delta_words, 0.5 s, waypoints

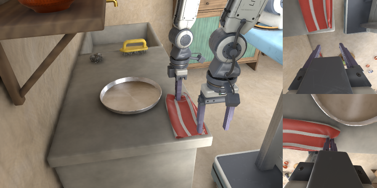R 116 497 699, 0 100 0, -10 0 99, 3. L 176 428 447, 0 100 0, 100 0 10, 64. Camera 511, -3 56 83, 100 6 0

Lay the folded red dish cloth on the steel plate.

R left 19 up 68 near 23 tipnear 1 tipleft 5 open 1 L right 0 tipaway 0
